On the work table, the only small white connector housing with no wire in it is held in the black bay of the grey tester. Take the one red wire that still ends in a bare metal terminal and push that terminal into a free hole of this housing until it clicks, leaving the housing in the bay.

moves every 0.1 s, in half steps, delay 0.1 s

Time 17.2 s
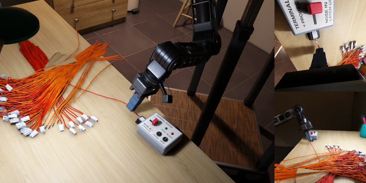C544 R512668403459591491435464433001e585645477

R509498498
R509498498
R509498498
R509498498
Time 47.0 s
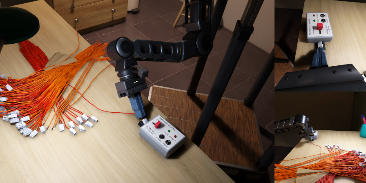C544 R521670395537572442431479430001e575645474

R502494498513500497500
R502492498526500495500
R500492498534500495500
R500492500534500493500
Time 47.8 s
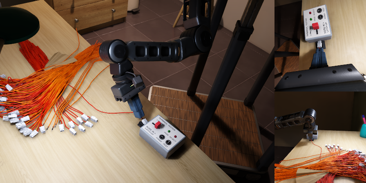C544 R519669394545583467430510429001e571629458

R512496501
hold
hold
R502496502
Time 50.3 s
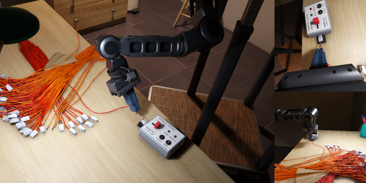C544 R516666399545584470431512429001e572621452

hold
hold
hold
hold
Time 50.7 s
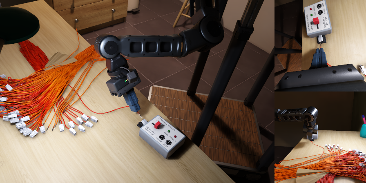C544 R516666399545584470431512429001e572621452

R502496500500498500500
R504496499506492501500
R505498497509488504500e490486492
R505498495511486505500
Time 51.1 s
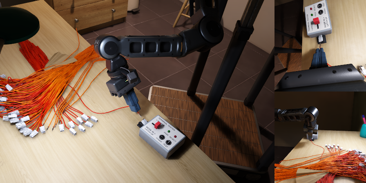C544 R517666399545585474433514427001e571620451

R505498495511486505500e490482488
R502498498508490502500
R502496500502496500500
hold
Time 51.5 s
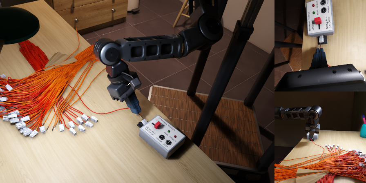C544 R517667398545588484439517423001e569617450

hold
hold
hold
R502496500
R502496498e504486493
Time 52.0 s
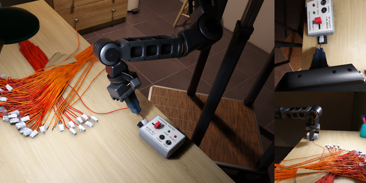C544 R517667398545588484439517422001e570617450

R505498497e506480489
R507498495e506484491
R505498495e506486493
R505498497e504486493
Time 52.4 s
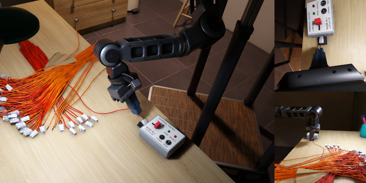C544 R518667397545588483439517423001e571614448

R507498497e506484493
Re505486495
R504496499
hold
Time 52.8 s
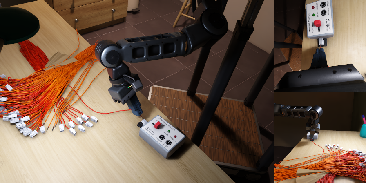C544 R518667396545588483439517423001e572611447

hold
hold
Re501492496
R502498502
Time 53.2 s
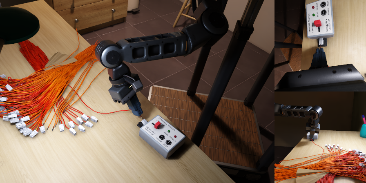C544 R518667396545588484439517422001e572611447

Re502486492
R502498500
Re502482492
hold
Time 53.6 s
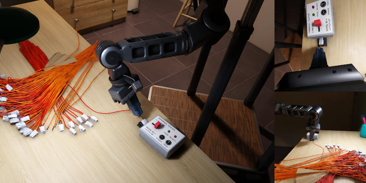C544 R518668396545588484439517423001e572608445

Re502482492
R502498500
Re501488496
hold
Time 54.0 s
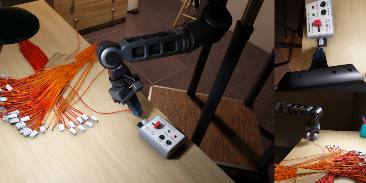C544 R519668396545588484439517422001e572605444

hold
hold
hold
hold
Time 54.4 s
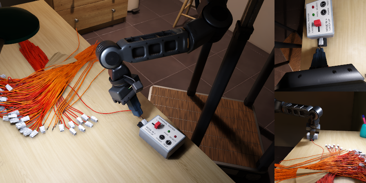C544 R519668396545588484439517422001e572605444

R502496502e501486494
R499496504e500480492
Re499482494
hold
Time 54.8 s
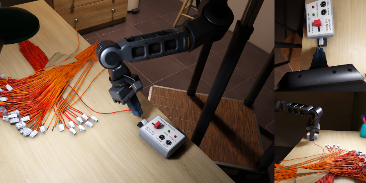C544 R518668397545588484439517422001e572602443

R502496500
R502498500
R504498499
hold
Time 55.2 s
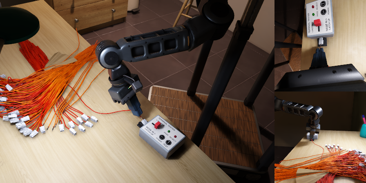C544 R518668396545588484439517422001e572601442

hold
hold
R502496502
R501496504
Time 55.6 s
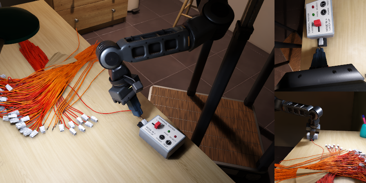C544 R519668396545588484439517422001e572601442

hold
R502496502
hold
R502496500
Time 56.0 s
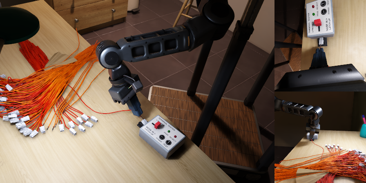C544 R518668397545588484439517422001e572601443

hold
R504496499
hold
hold
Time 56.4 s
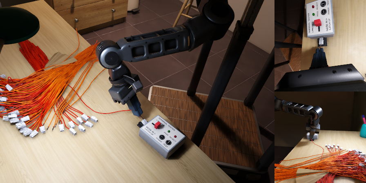C544 R519668396545588484439517423001e572601443

hold
R500496502
R499496504
R499496504e498492498
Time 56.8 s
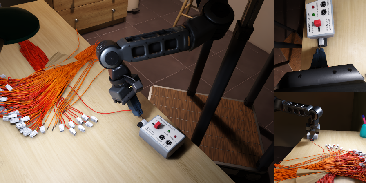C544 R518668397545588484439517422001e572601443

Re499488496
Re499484494
R502496500
R504496499e501488496
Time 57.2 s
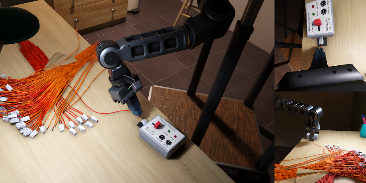C544 R518668397545588484439517422001e572599441

hold
hold
hold
hold
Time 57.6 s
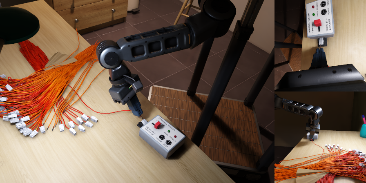C544 R519668396545588484439517422001e572598441

R502496502
R499494504500502502500
R501494504500514508500
R505494505501524513500
R509492506503530515500
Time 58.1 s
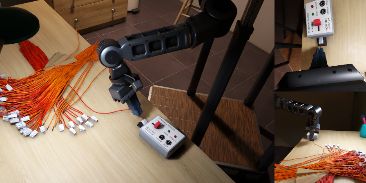C544 R519667397541589481434515427001e577598442

R507492506503530515500
R505494503502518511500
hold
hold
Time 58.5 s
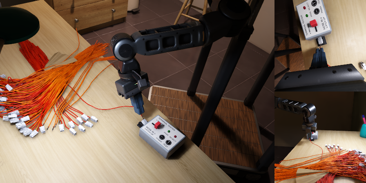C544 R519667398530593476421510439001e585597443

hold
hold
hold
R504498499
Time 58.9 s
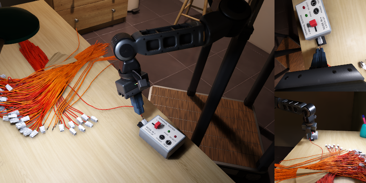C544 R519667398530593477421510439001e585597443

hold
R504498499
hold
R504496499
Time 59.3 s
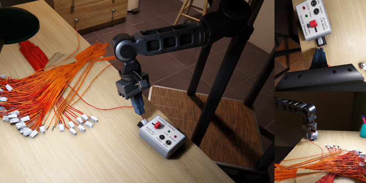C544 R520667397530593477422510439001e585597443

hold
hold
hold
R502496502500498498500
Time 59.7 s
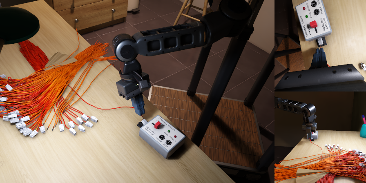C544 R520667397530593477422510439001e585597443

R502496502499494496500
R502496502499490496500
R502498502499488494500
R500498500499488494500
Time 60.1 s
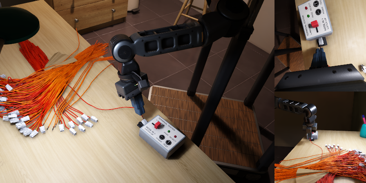C544 R520667397533592478425512435001e583597443

R500498498497490495500
R502498498498494498500
hold
hold
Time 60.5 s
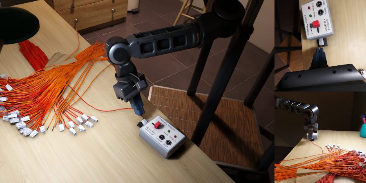C544 R520667397538590480430513430001e579598442

R500496500498494498500
R498498500499488494500
R496498499500488492500
R498498500497488493500
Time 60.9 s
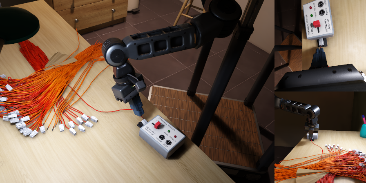C544 R519668396542589482435516426001e575598442

R503498497497490495500
R505500497
R505498497
R505498497500500500500
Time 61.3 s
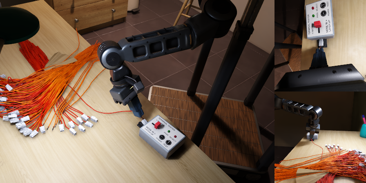C544 R520668396545588483439516423001e573598441

hold
hold
hold
hold
